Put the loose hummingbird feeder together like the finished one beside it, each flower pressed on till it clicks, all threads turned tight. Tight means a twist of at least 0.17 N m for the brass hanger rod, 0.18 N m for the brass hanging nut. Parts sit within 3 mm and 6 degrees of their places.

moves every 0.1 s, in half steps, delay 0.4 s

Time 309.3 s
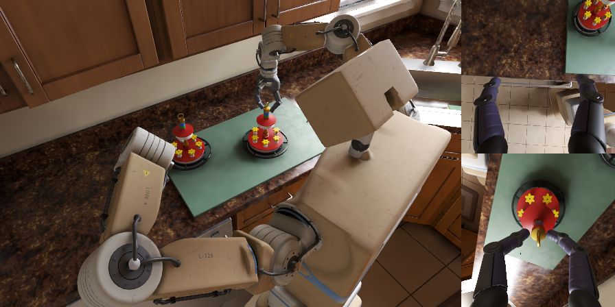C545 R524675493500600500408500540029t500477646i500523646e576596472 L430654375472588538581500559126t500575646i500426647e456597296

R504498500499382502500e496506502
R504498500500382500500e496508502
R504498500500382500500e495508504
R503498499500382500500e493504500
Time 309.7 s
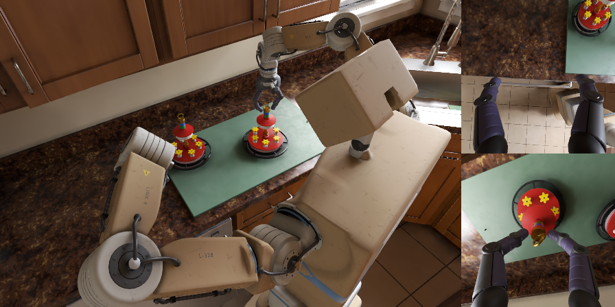C545 R524675493500600500409500459032t500475646i500524646e576595471 L430654375472588538581500559126t500575646i500426647e456597296

R504498498500380500500
R504498498500382500500e495504497
R505496499500382500500e493508500
R504498500498382499500
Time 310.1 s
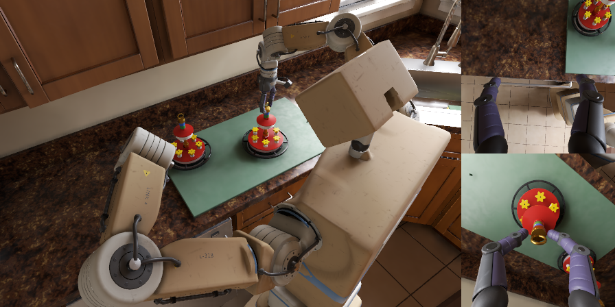C545 R524675493500600500458500409032t500475646i500524646e576595472 L430654376472588538581500559126t500575646i500426647e456597296

R503498499498380499500e492502498
R503498499500382500500
R504498500499382502500e496504502
R505498499500380500500e496506502
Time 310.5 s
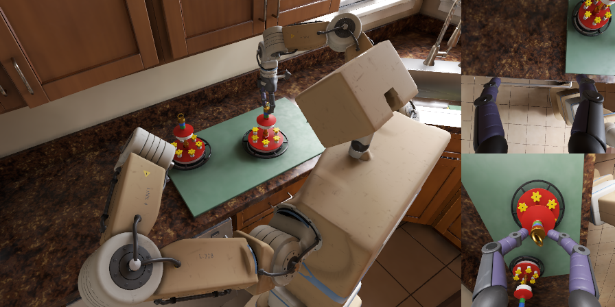C545 R524675493500600500549500413032t500475646i500524646e576595471 L430654375472588538581500559126t500575646i500426647e456598296

R503498499500380500500
R503500499500380500500e495502497
R504498500499382502500e495506501
R504498500499390502500
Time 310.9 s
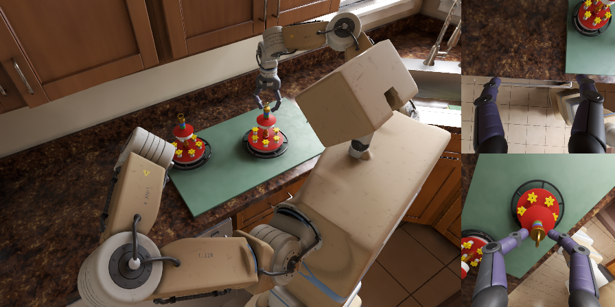C545 R524675493500600500597500477032t500475646i500524646e576595472 L430654376472588538581500559126t500575646i500426647e456597296

R505498499500428500500e494502499
hold
R503498499
hold
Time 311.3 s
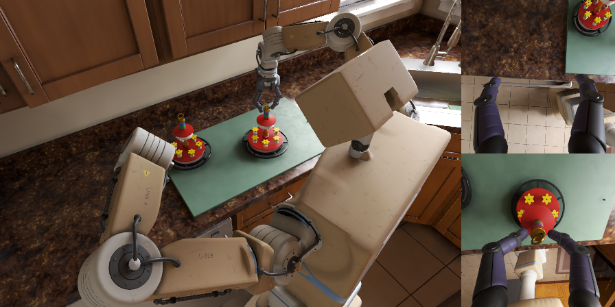C545 R524675493500600500582500557032t500475646i500524646e576595471 L430654376472588538581500559126t500575646i500426647e456598296

Rt500504500i500495500
R504498498500502500500
R503496499500504500500t500504500
R503496499500506500500t500504500i500495500
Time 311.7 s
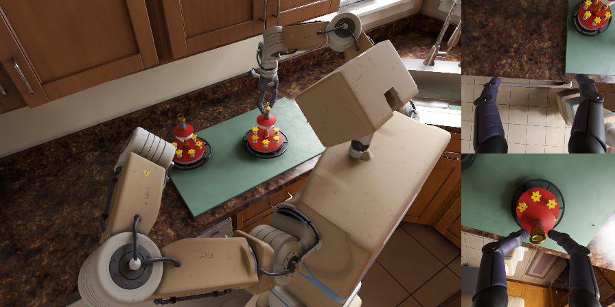C545 R524675493500600500568500573032t500475646i500524646e576595471 L430654376472588538581500559126t500575646i500426647e456598296

R503498499500510500500t500504500i500495500
R503500499500516500500t500501500i500497499
R503500499500524500500t500504498i500492497
R504502498499538502500t500507497i500488495
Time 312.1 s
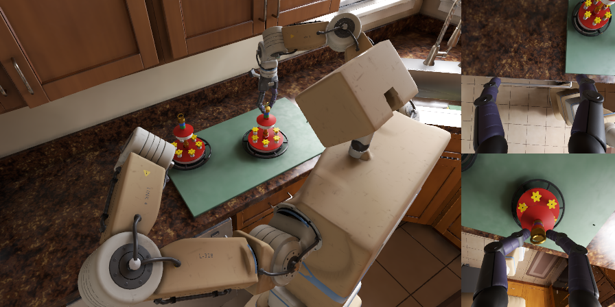C545 R524675493500600500569500572024t500479646i500520647e576595471 L430654376472588538581500559126t500575646i500426647e456598296

R504502498499554502500t500508497i500487495
R505500499500576500500i500487495
R504500498501596498500t500507498
R503502499500608500500i500488496
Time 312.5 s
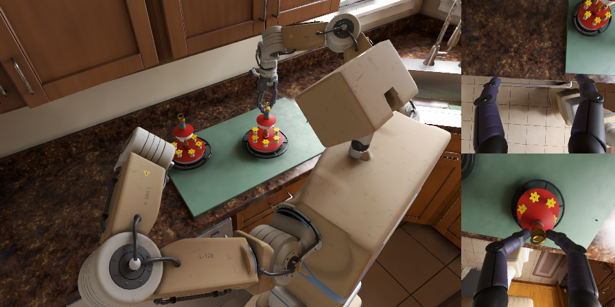C545 R524675493501600500576499564022t500480646i500519647e575595471 L430654376472588538581500559126t500575646i500426647e456598296

R503502499500612500500
R504502498500610500500
R503502499501610498500
R503500499500608500500
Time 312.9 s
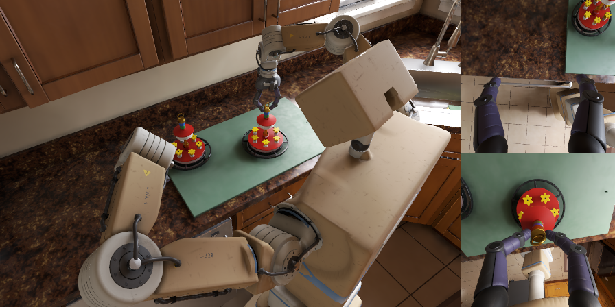C545 R524676493500600500600500509019t500482645i500517646e575599474 L430654376472588538581500559126t500575646i500426647e456598296

R504500498502610501500
R504502498502610501500
R503500499500610500500
R503500499500610500500
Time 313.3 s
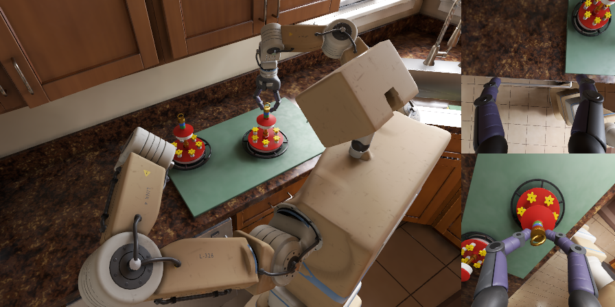C545 R524676493500600500578499437019t500482645i500517646e574602476 L430654376472588538581500559126t500575646i500426647e456598296

R503500499500604500500
R503500499500568500500
R503500499500528500500
hold
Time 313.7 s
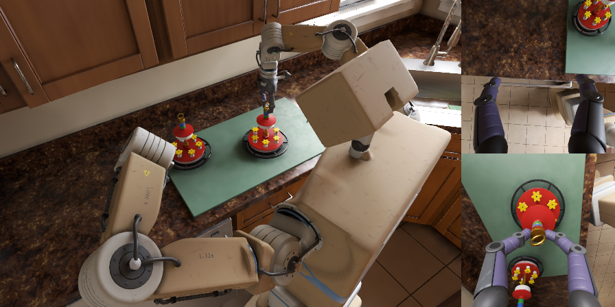C545 R524676493500600500512500401019t500481645i500517646e575603476 L430654376472588538581500559126t500575646i500426647e456598296

hold
R503500499500502500500t500511496i500485495
R503500499500508500500t500519491i500473487e497494494
R503502499500514500500t500527487i500463479e497492494
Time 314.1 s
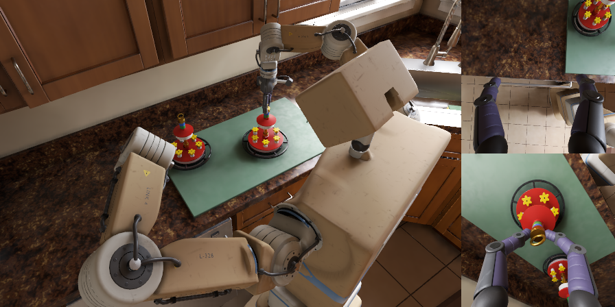C545 R524676493500600500472500404019t500481645i500517646e575603476 L430654376472588538581500559126t500575646i500426647e456598296

R504502500500520500500t500527486i500463478
R504502500500530500500t500526487e497494494
R503502499500536500500i500463479
R503500499500538500500e498494492
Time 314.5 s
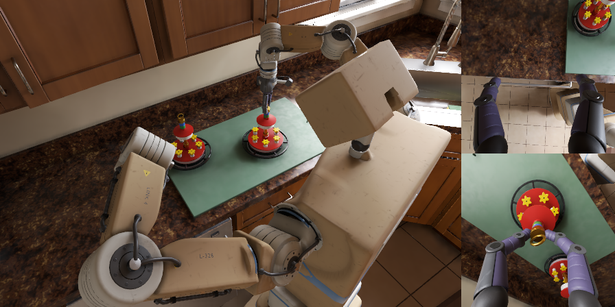C545 R524676493500600500469500405018t500482645i500517646e575602476 L430654376472588538581500559126t500575646i500426647e456597296

R503500499500540500500
R503502499502540501500e499494495
R503502499502540501500
R504500500500538500500e497494494
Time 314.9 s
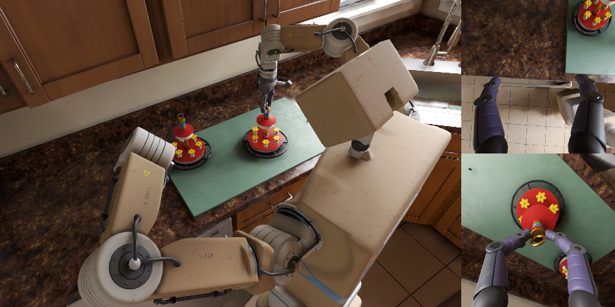C545 R524676493500600500452500412017t500483645i500516645e575600475 L430654375472588538581500559126t500575646i500426647e456597296

R504500500500540500500
R503500499500540500500
R504502500500540500500e496504500
R504500500500540500500
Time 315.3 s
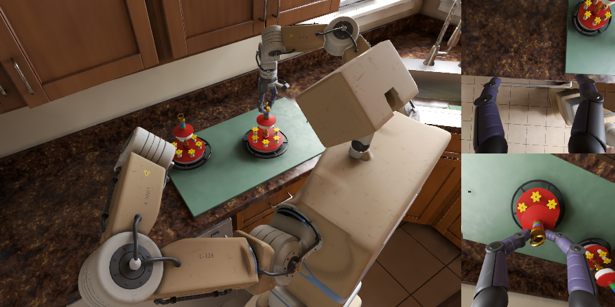C545 R524676493500600500429500429017t500483645i500516645e575599474 L430654376472588538581500559126t500575646i500426647e456598296

R503500499500540500500
R503502499500540500500e494504499
R504500500500540500500
R504500500500540500500e496498495
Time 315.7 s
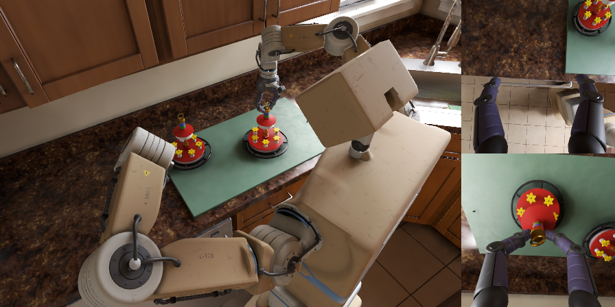C545 R524676493500600500411500455017t500483645i500516645e575598474 L430654376472588538581500559126t500575646i500426647e456598296

R504500500500540500500
R504500498500540500500
R504500500500540500500e494502499
R504500500500540500500
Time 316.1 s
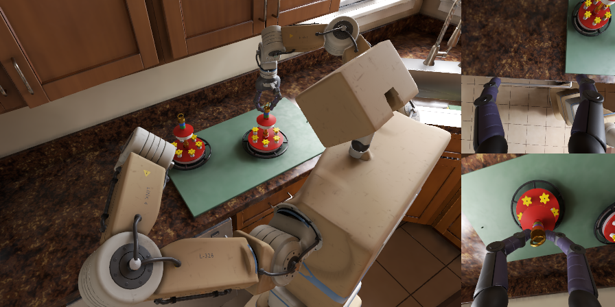C545 R524676493500600500403500477017t500483645i500516645e575599474 L430654376472588538581500559126t500575646i500426647e456598296

R504500498503538499500
R504500500500528500500
R504500500500520500500
R504500500500516500500
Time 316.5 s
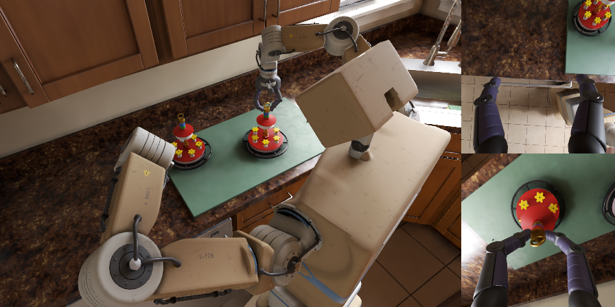C545 R524676493500600499400500505017t500483645i500516645e575599474 L430654376472588538581500559126t500575646i500426647e456598296

R504498500500498500500
hold
hold
hold
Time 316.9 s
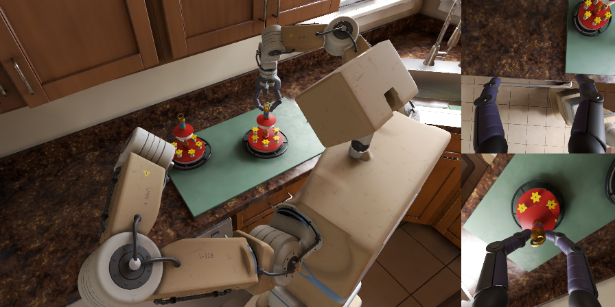C545 R524676493500600500403500525017t500483645i500516645e575599474 L430654376472588538581500559126t500575646i500426647e456598296

hold
R505500499500512500500
R505500499500522500500e498496496
R505500499500526500500
R505500499500524500500
